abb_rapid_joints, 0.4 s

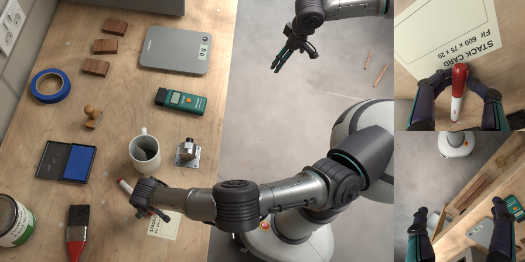R joints 143 -4 47 79 -25 -73 -40, 326 10 1079, 0 0 -100, 0 100 0, 83, tips 0 -50 96, 8 49 97, -8 49 97. L joints 147 62 -20 73 142 47 66, 262 514 893, 9 1 -100, -17 99 -1, 12, tips 0 12 95, 8 -12 96, -8 -12 96. Torso joints 330. Camera 19 583 1848, 33 -29 -90, -60 -80 4
T_ROB_R: MoveAbsJ [143.3,-3.6,47.4,79.4,-25.1,-73.2,-40.0], vmax, fine, tool0;
T_ROB_R: g_MoveTo 83.2;
T_ROB_R: Set_thumb [0.0,-49.8,96.1];
T_ROB_R: Set_index [7.6,49.0,96.9];
T_ROB_R: Set_middle [-7.6,49.0,96.9];
T_ROB_L: MoveAbsJ [147.4,62.3,-20.1,73.2,142.1,47.3,66.4], vmax, fine, tool0;
T_ROB_L: g_MoveTo 12.0;
T_ROB_L: Set_thumb [0.0,11.6,95.4];
T_ROB_L: Set_index [7.6,-11.5,96.1];
T_ROB_L: Set_middle [-7.6,-12.0,96.4];
Set_torso [329.5];

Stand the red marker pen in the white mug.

T_ROB_L: MoveAbsJ [150.3,60.5,-22.2,74.1,142.1,48.5,67.0], vmax, fine, tool0;
T_ROB_L: g_MoveTo 0.4;
T_ROB_L: Set_thumb [0.0,-4.7,87.9];
T_ROB_L: Set_index [7.6,1.5,91.1];
T_ROB_L: Set_middle [-7.6,1.8,90.3];
